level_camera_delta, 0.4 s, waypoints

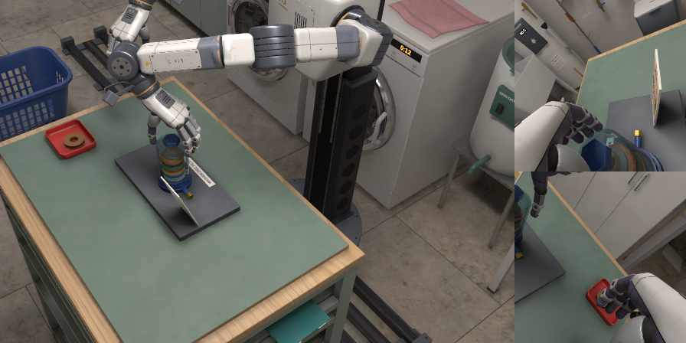R -287 909 1332, 0 100 0, -56 0 -83, 66, tips 15 6 124, 21 87 125, 4 88 126, -12 88 122, -28 90 109. L -172 962 1070, 0 100 0, -93 0 38, 81, tips 15 1 124, 21 -95 125, 4 -95 125, -13 -95 122, -28 -96 107. Base. Camera 2024, 2 70 72, 100 -3 0

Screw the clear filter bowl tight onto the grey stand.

R499500500501501500499t500500500i500500500m499500500r500500500l501500500 L498501499500507500487t500488501i500507501m500505500r500506500l500506503 B500499500
